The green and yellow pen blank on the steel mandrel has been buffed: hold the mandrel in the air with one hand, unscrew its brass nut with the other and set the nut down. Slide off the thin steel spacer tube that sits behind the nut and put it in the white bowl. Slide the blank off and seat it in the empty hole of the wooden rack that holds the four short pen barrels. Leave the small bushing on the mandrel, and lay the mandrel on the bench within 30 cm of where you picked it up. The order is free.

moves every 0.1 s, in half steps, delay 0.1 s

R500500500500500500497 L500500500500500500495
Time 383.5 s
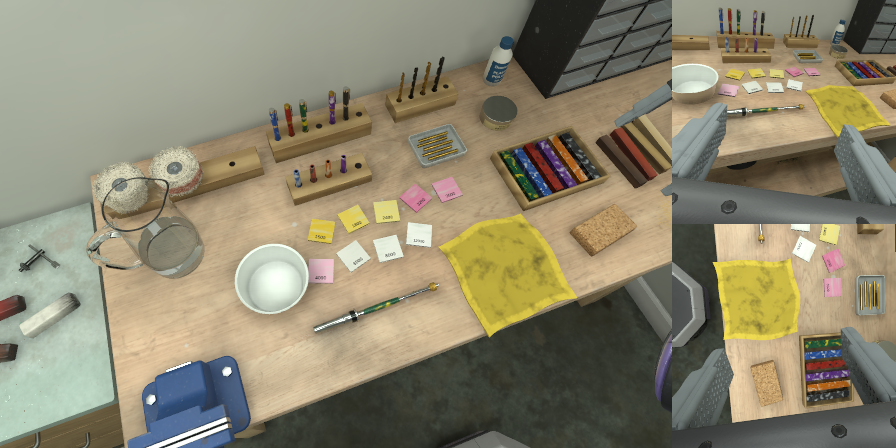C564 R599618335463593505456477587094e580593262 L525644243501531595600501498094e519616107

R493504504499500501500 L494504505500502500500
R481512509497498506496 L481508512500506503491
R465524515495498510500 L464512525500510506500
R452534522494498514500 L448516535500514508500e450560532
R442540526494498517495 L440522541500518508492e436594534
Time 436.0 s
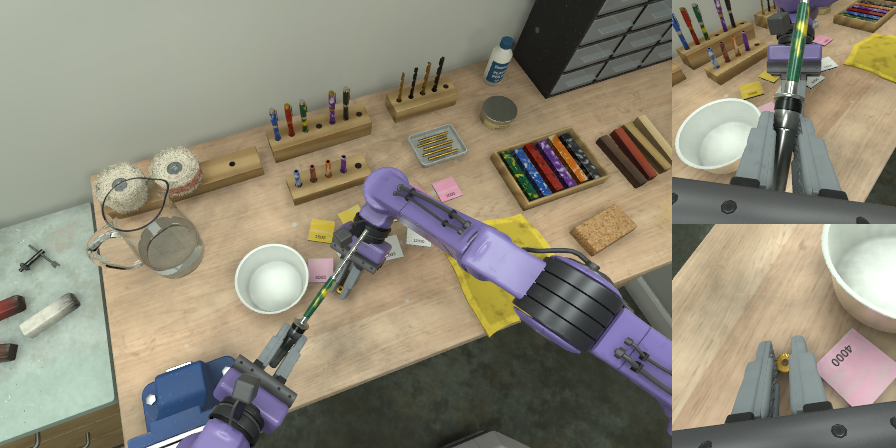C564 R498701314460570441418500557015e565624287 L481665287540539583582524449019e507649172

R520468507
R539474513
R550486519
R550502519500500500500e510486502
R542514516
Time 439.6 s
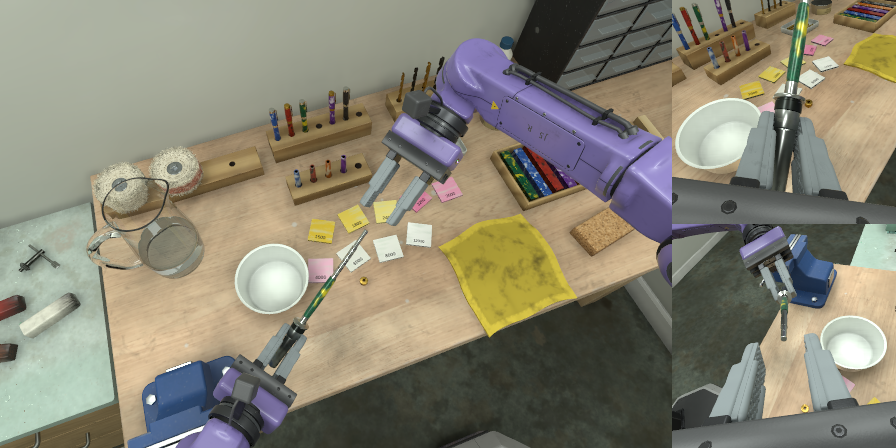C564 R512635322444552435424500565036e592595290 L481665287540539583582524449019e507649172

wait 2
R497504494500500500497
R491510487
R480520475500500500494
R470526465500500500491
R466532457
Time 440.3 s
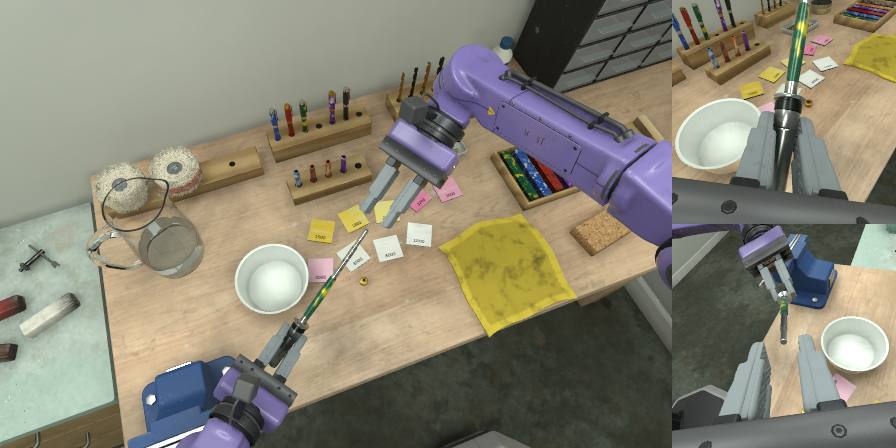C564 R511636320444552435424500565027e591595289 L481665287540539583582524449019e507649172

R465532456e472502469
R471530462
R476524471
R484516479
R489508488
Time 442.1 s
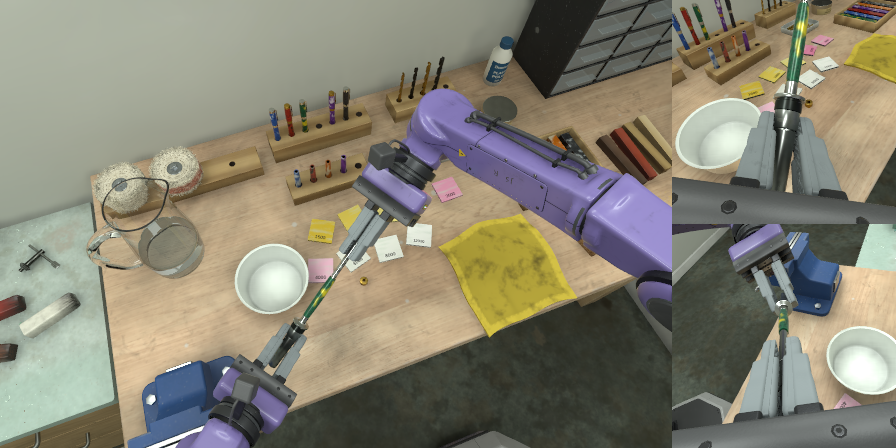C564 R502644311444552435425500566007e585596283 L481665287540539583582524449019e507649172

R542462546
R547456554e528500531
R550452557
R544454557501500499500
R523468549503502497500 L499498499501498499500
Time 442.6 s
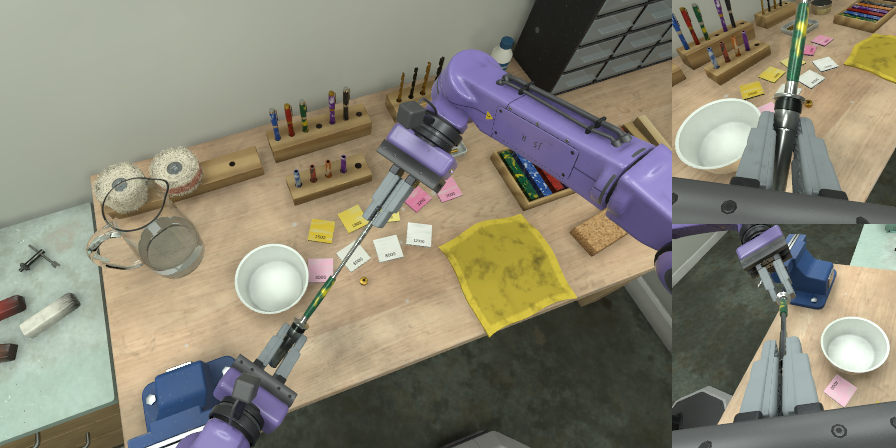C564 R512636321444552435425500566007e591595289 L481665287540539583582524449019e507649172

R493486539504506496500 L499496499504494499500
R448512526506510495500 L494496497510486496500
R410530514507514490500 L490494495513478493500
R388546505509518489500e427556497 L485494492519472491500
R385556499509520489500e424562491 L485490492523468490500
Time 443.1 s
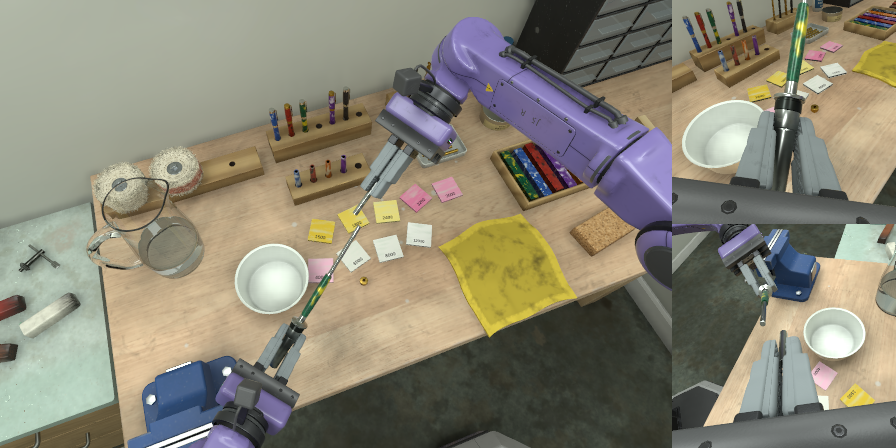C564 R508634330443556440428501569007e588601295 L481665287534534588587525457019e504652167

R394570491510520491500 L485492492523468490500
R407582482510518491500 L488490492520470490500
R422596474510518491500 L490490493516476494500
R432606470510518491500 L493492493512482495500
R441608468510518491500
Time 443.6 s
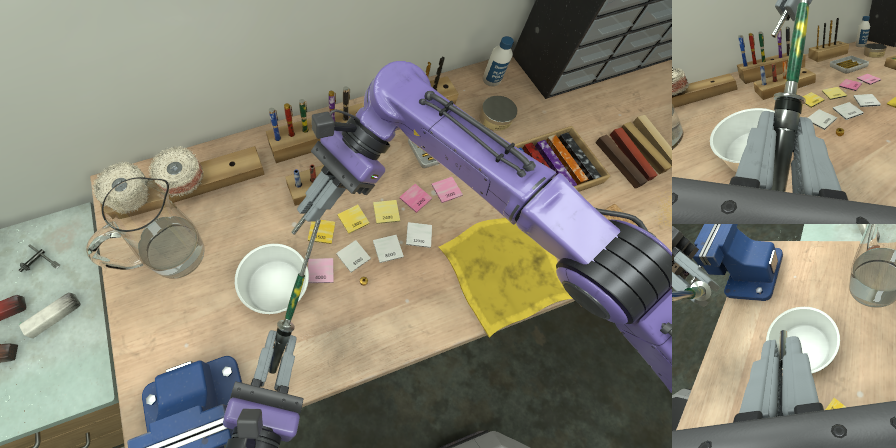C564 R485650328441565452438502579007e574613292 L477663286514518597596522482019e502659155

R445602469509516492500
R457582474507512493500e465530464
R471558483506508495500
R486530491
hold
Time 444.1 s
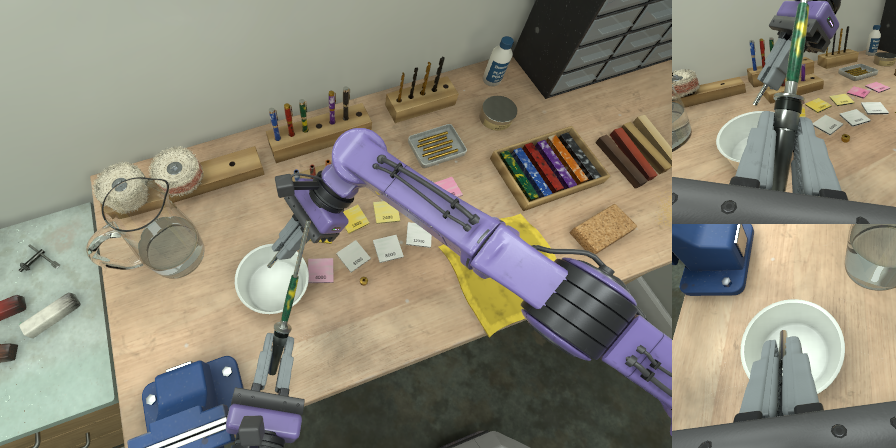C564 R473671322441572463447500585007e565620284 L476663285510515598597522487019e502660153

hold
R500498500
hold
hold
R499512499
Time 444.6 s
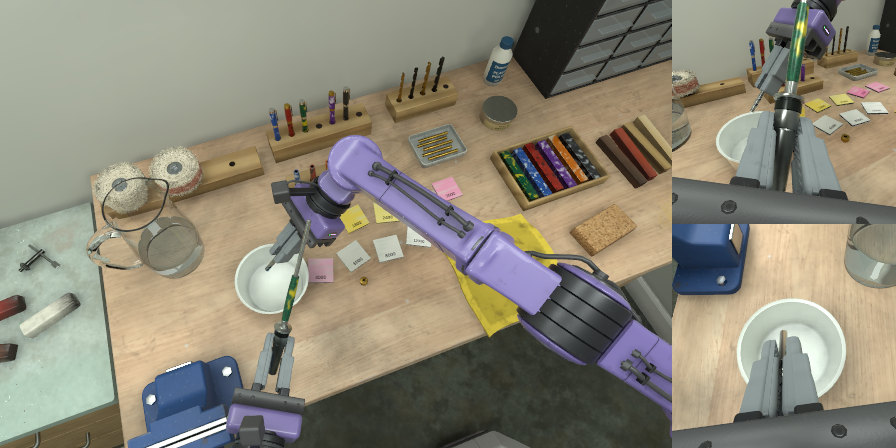C564 R472672321441572464448500585007e564621283 L477663285510515598597522487019e502660153

R497526497
R494552497
R492570494
R490580493
R489576494
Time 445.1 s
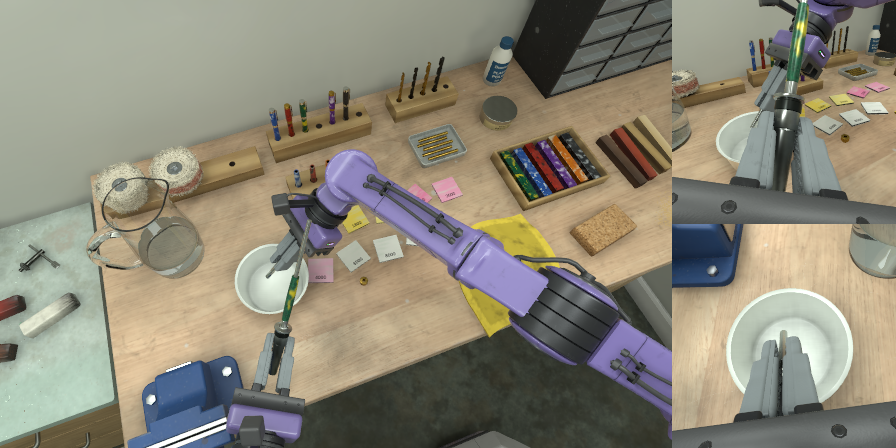C564 R471682321441572464448500585007e563624284 L477663285510515598597522487019e502660153

R492560494e487536498
R493546495
R496528496
R497516497500502500515
R499506499
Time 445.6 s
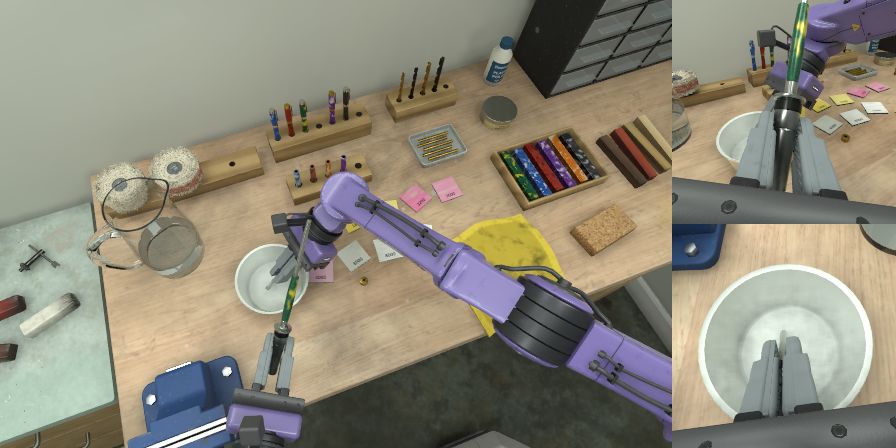C564 R469694320441572464448500585007e561631284 L476663285510515598597522487019e502660153

hold
hold
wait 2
R504484502
R511466506
R521436511499500501500
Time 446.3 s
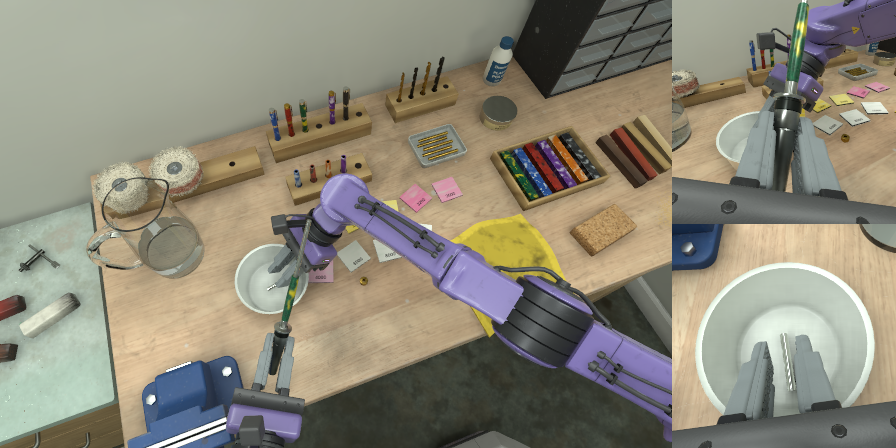C564 R469694320441572464448500586022e561631284 L476663285510515598597522487019e502660153

R532414514
R542398510491504502500
R548398505484510501500e530424486
R554406494474518502500e535422482
R556414487467522503500e541422479
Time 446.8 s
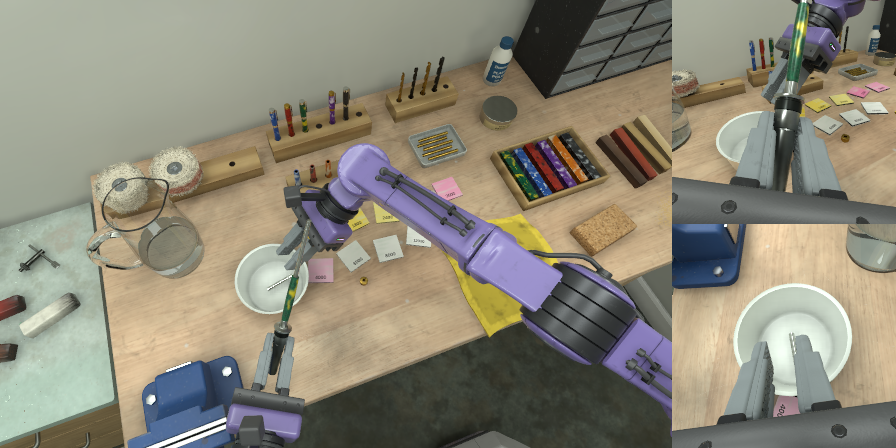C564 R476676322439570463451503587022e566618283 L477663285510515598597522487019e502660153

R559418481463524504500e549422482
R559420481463524504503e553426484
R555424477462524503500e555434483
R546430474460524504504e553442481
R533438467460524504500
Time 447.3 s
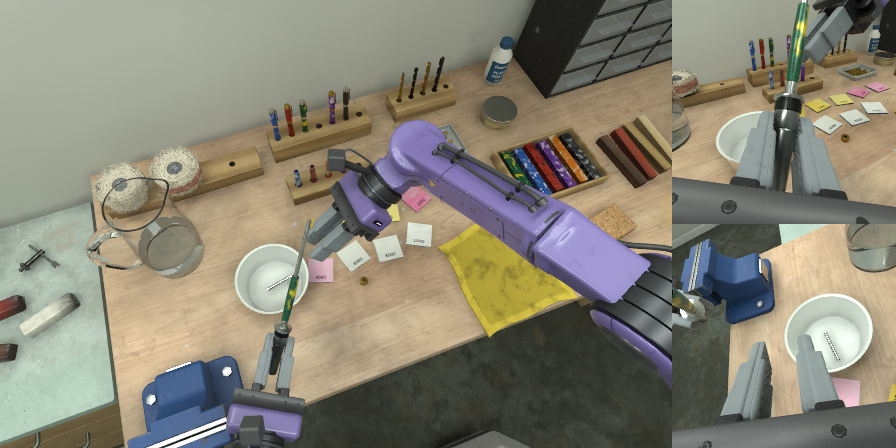C564 R489657318429557458467526591025e576600278 L477663285510515598597522487019e502660153

R521446464463524504504
R515452460463524504500
R512454459463524504503
R506460459464522503500e531472469
R500466462467520503500
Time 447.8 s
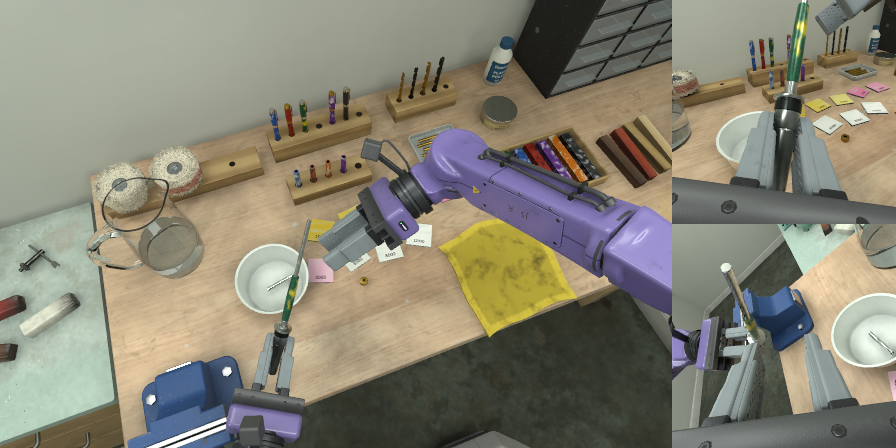C564 R494644310419541458483552584036e587590272 L477663285510515598597522487019e502660153

R493478469477514502500
R490490480486510502500
R492496488
hold
hold
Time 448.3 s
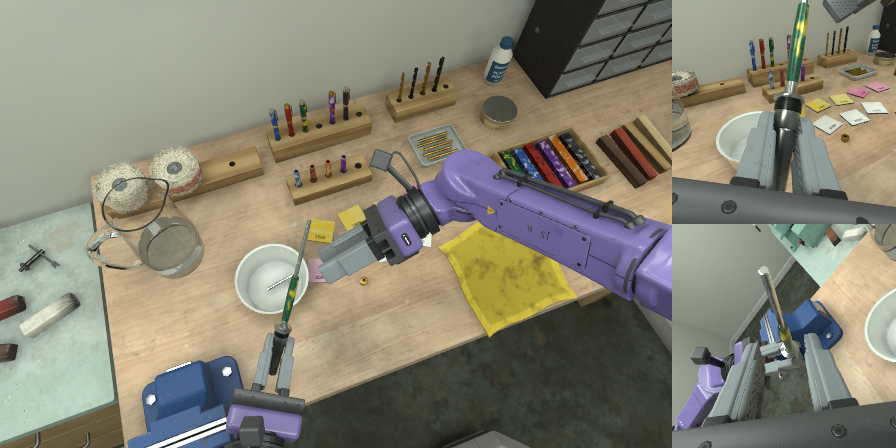C564 R493640304414533461491565575036e590587267 L477663285510515598597522487019e502660153

hold
R492504497500500500495
R479508492499502499490
R464514484
R454518480499502499500
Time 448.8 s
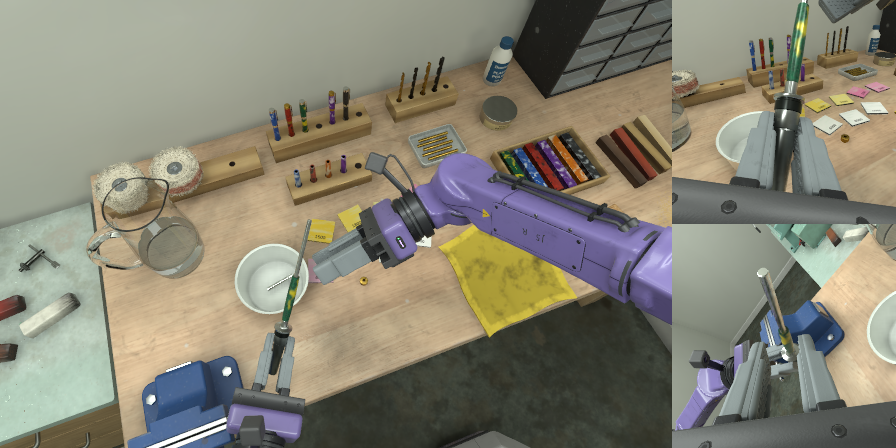C564 R491641303414533462492566575026e589587267 L477663285510515598597522487019e502660153

R454518480e469518493
R460514483497502500500e472516493
R472508487
R485506492
R494502497
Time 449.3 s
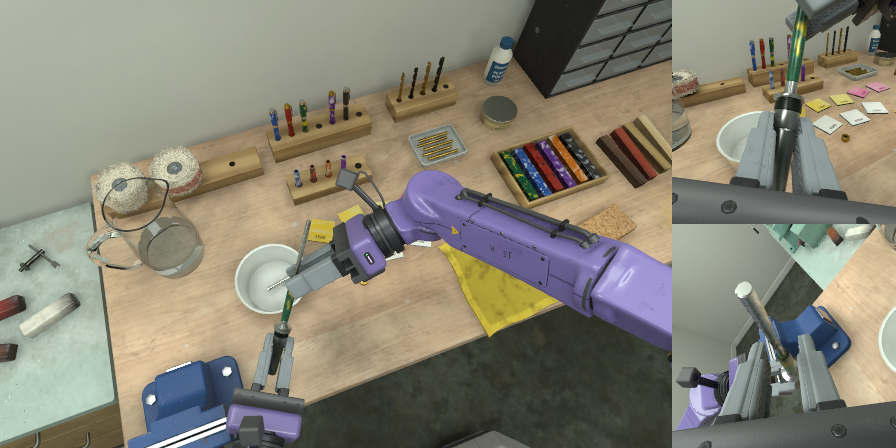C564 R481644299414533462493567574026e583591266 L476663285510515598597522487019e502660153

hold
hold
R501500499500500500474
hold
hold
hold
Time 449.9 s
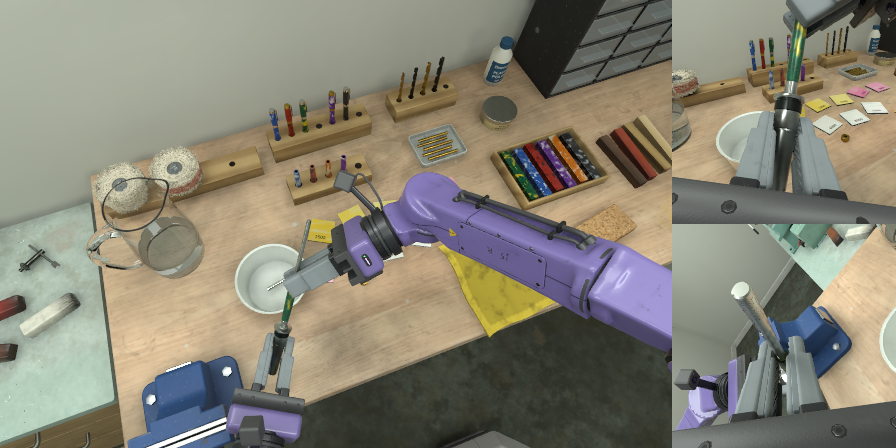C564 R481644299414533462493567574011e583591266 L477663285510516598597522487019e502660153

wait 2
R501494504
R505486512
R510472526
R515460537
R521446549e515494519
R524438556
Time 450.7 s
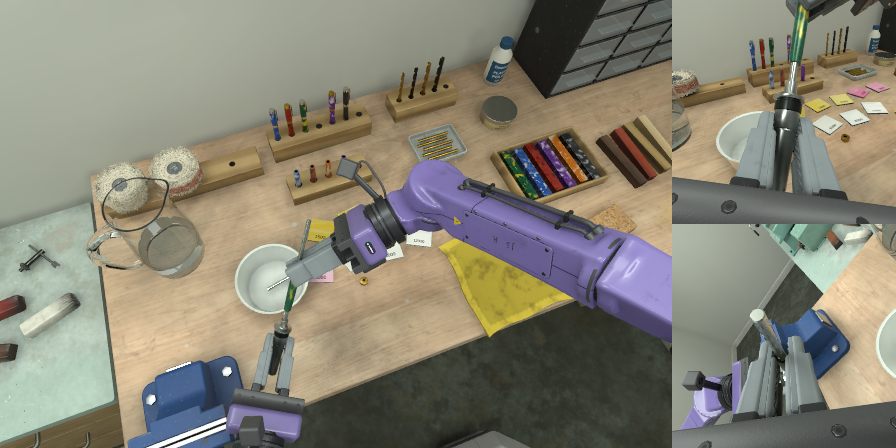C564 R482640303414533462493567574010e585590269 L477663285510515598597522487019e502660153

R526432561
R526430563
R526430563
R524430565e514504536
R526432563e511508536
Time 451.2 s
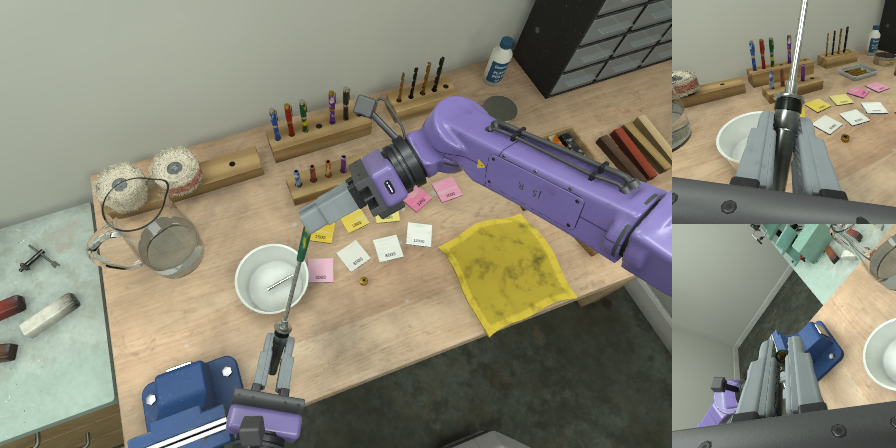C564 R488625317414533462493567574010e589589276 L477663285510515598597522487019e502660153

R526438563503502500500
R531464564507506496500 L503500500
R537494567512510492500 L504502502499502501500
R545538570518516487500 L513508505493506504500
R552572572523520481500e492498486 L521516505484512506500
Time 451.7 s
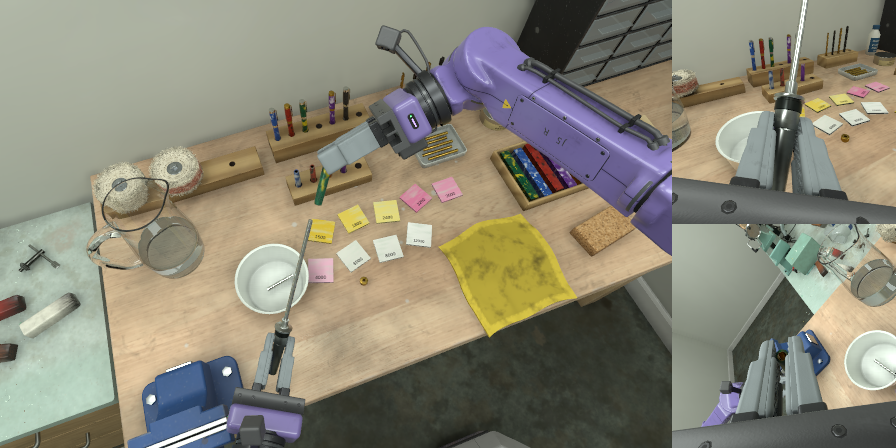C564 R495615332413536466497564577010e592591283 L477663285510516598597522486019e502660153

R556594573529524479500e483498472 L532524508476516509500
R558600572531526477500e474502469 L538530509468520513500
R559604573531526477500e470506473 L541532509467522514500
R562604573529526476500e466512477 L542534510465524515500
R562604573531526474500e463518480 L542536510467524514500
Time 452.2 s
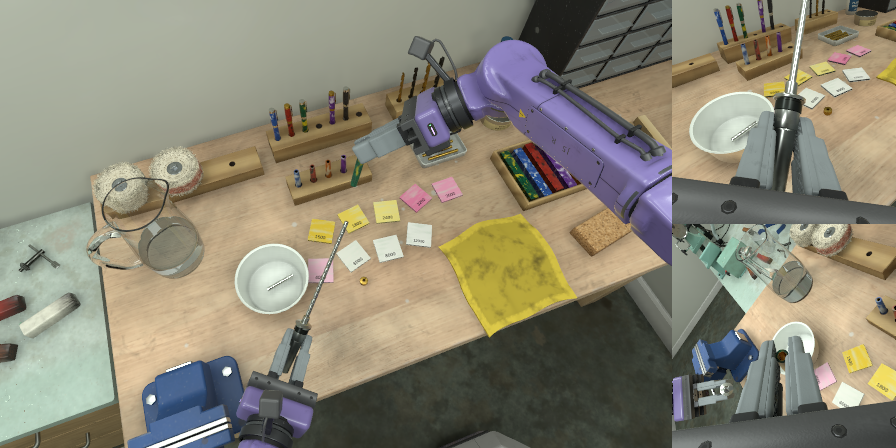C564 R507634348417554491520546587010e589591279 L484669287521535591592525469019e502652158

R562602573531526474500e460524483 L541534509465524513500
R559602573532526476500e455530487 L539534507465522513500
R555600572531526477500e452534492 L539532507465522515500
R542598567529526479500e448542496 L541534509465522515500
R524592559525524480500e448548496 L539534507467524514500
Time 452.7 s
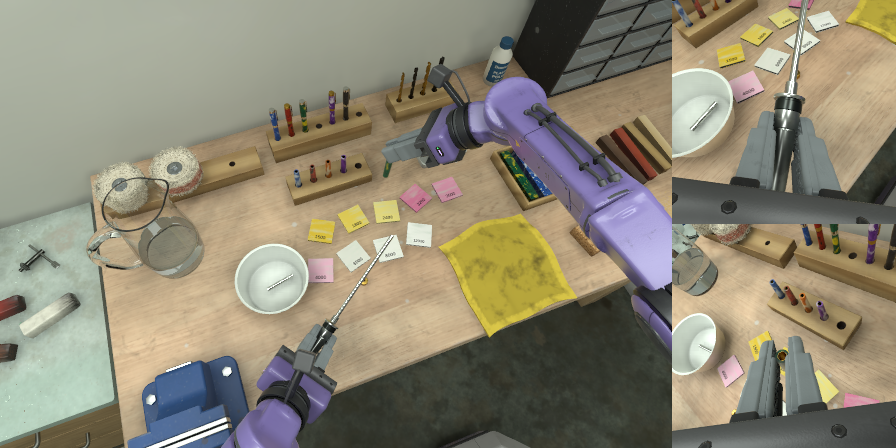C564 R521658365429568521544519588010e580596276 L493677289531561573581523446019e506644170

R504576543521518484500e453548497 L539536507467522511500
R492554527515512489500 L535540506470520511500
R490528512509506495500 L532550508474516510500
L525558510483512508500
L519558509
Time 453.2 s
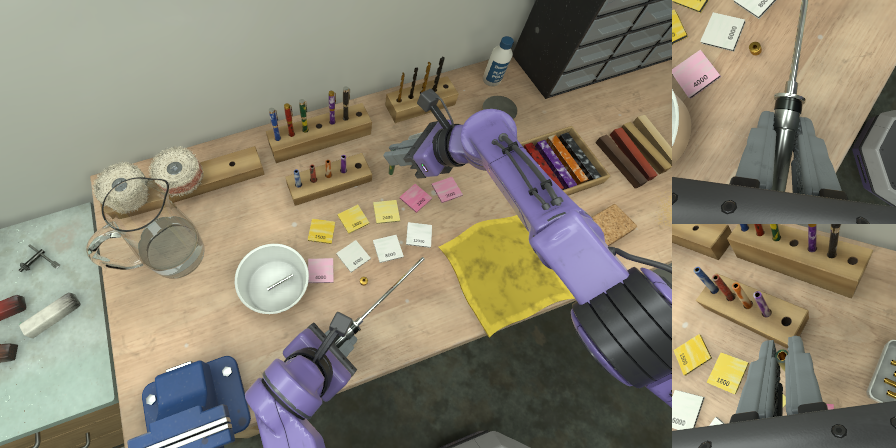C564 R523673375441571539556501583010e571605276 L501686291534580550568515429019e515641186

L510548507497502503500
L503528503
hold
hold
hold
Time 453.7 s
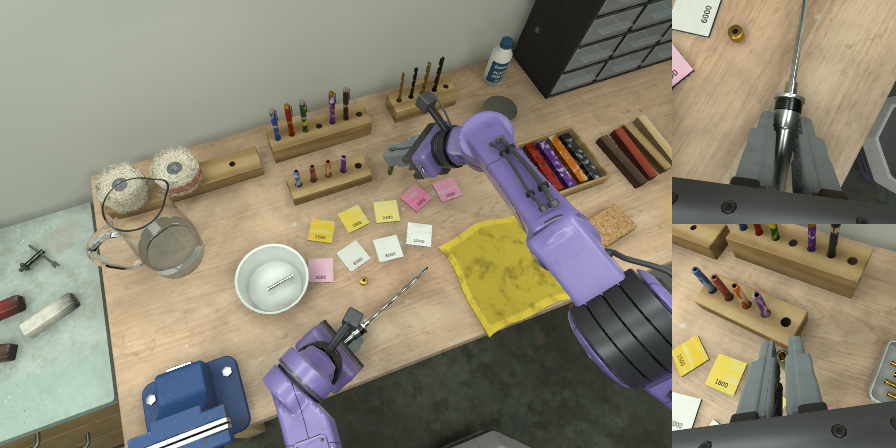C564 R523673375441571539556500583010e571605276 L504696292533583545566514426019e518645190

R491500505 L500500500
R480502513 L500504500
R462506524 L500510500
R448508535 L500516500
R439510540e483548537 L500518500
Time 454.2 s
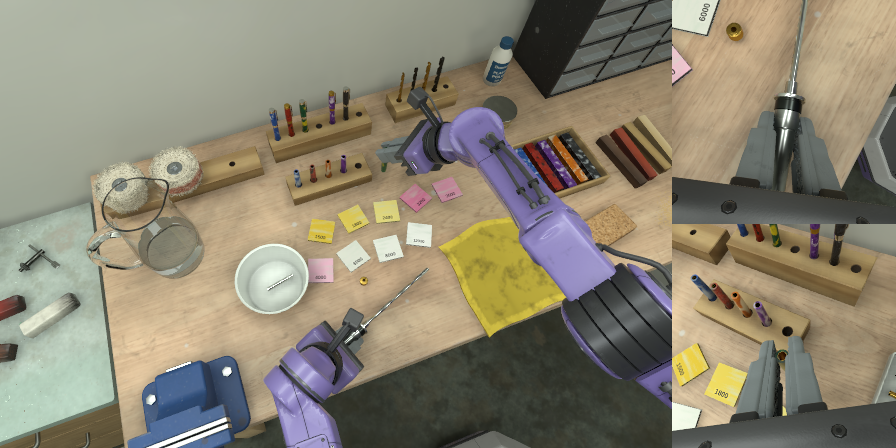C564 R518674377441571539556500583010e570607278 L504697292533583545566514426019e518645190

R439512540 L501518499
R452518530 L501514499
R468524521 L500510497
R485526511
R496528504
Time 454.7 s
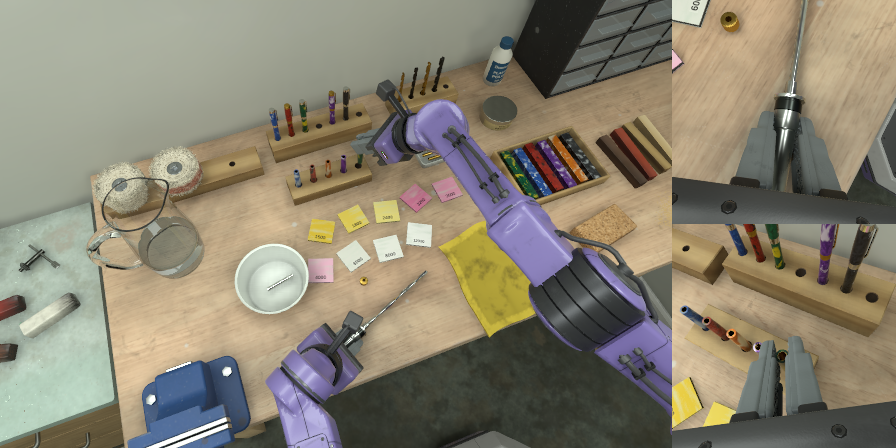C564 R507678385441571539556500583010e567618286 L504701292533583545566514426019e518647190

R499524499
R501522499
R501514499
R501510499
hold
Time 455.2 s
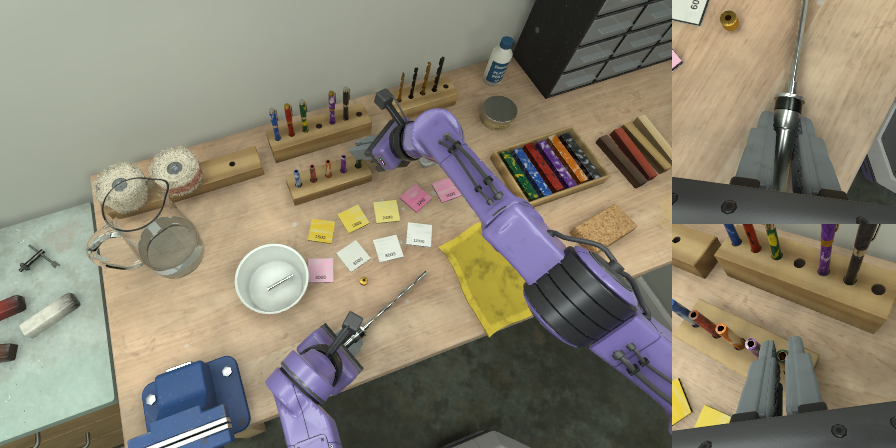C564 R507684385441571539556500583010e567620288 L504701292533583545566514426019e518647190

hold
hold
R500502500
R500508500
R500514500
R500518500
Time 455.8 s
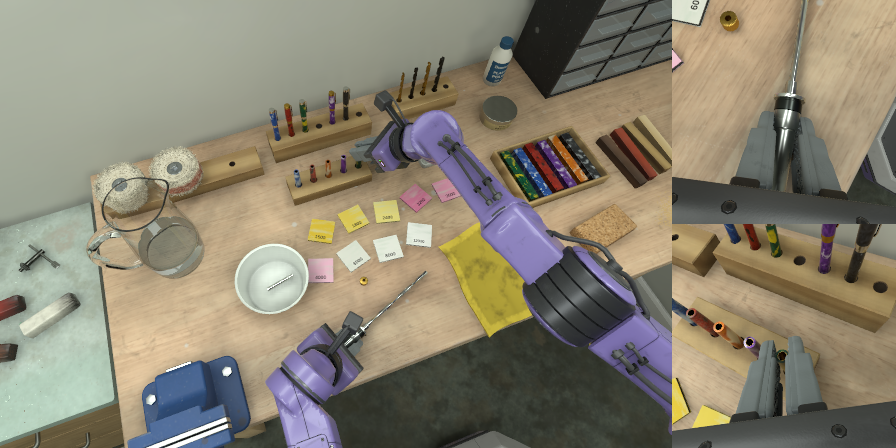C564 R507685385441571539556500583010e567620288 L504701292533583545566514426019e518647190

R501516499
R501512499501500499510 L500500500500500500510
R501506499 L500500500500500500504
R499502499500500500500 L501500499
Re496506498
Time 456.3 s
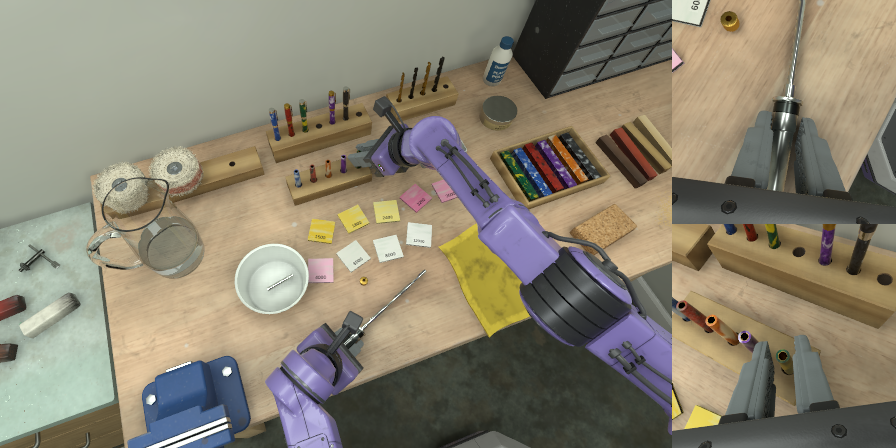C564 R507688385442571540556500583020e567622289 L504701292533583545566514426023e518647191

R500500500
hold
hold
R504492496 L499492499500500500506
R510482493 L496482496500500500514
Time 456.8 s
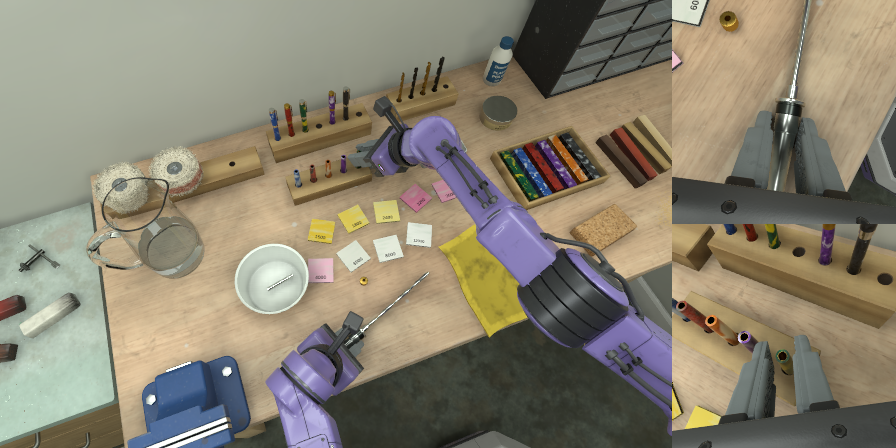C564 R507688385441571540556500583020e566622288 L504701292533583545566514426023e518647190

R519464485 L492462488
R528450480500500500516 L488446481501500499507
R538432473 L481424474
R544418471500500500522e516442455 L480408469500500500506
R547408468e518442451 L476396465
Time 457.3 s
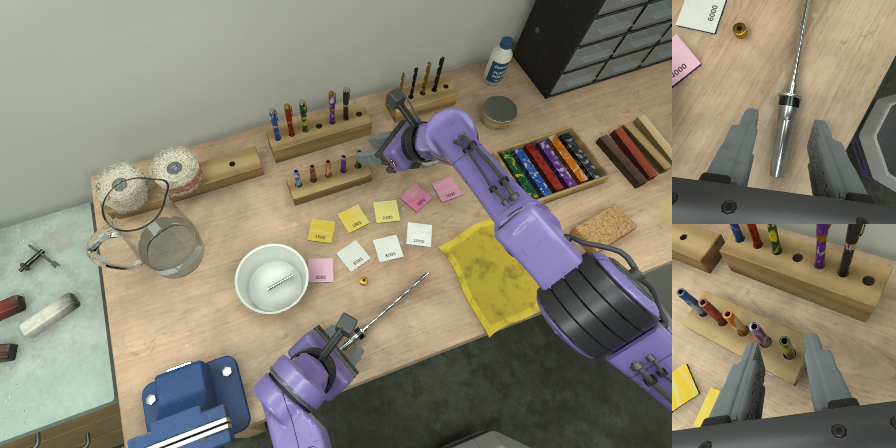C564 R513678381441570540556500583049e568615284 L501690289534582546566514426050e516643187

R547408468e521446451 L476396465
R539424475 L479414471
R528446483 L484440479
R514472492 L493470490
L497488497
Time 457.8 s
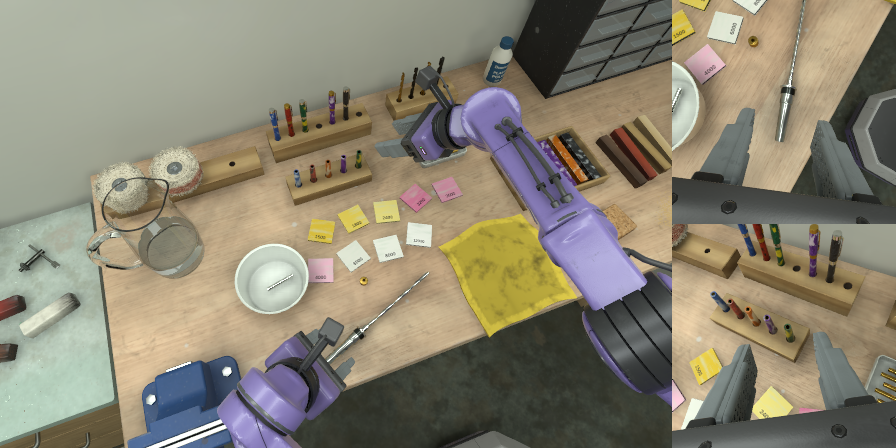C564 R521661375441570540556500583050e572603274 L496670282533583545566514426050e515632182

hold
hold
L500500500
hold
hold
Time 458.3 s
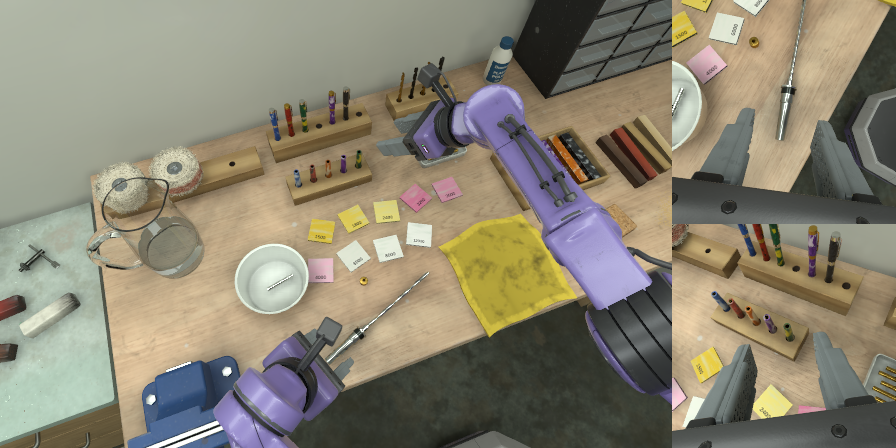C564 R522660375441571540556500583050e573602274 L496670282533583545566514426050e515631182

hold
hold
R500500500
hold
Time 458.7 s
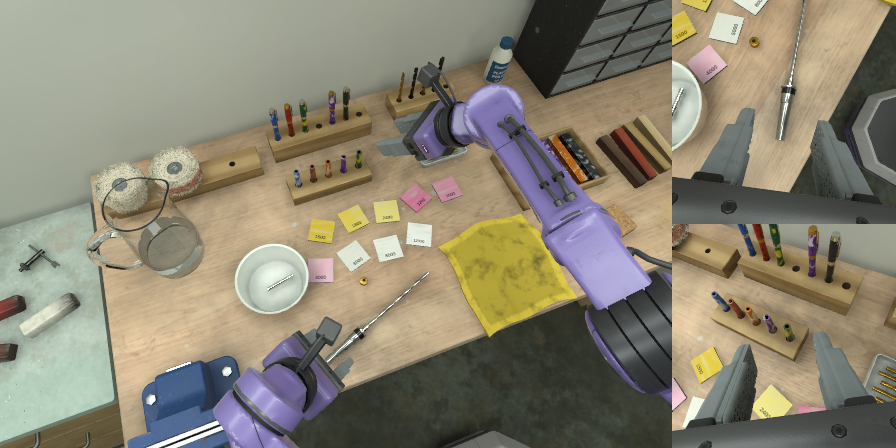C564 R522660375441571540556500583050e573602274 L496670282533583545566514426050e515632182

hold
hold
hold
hold
hold
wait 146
done
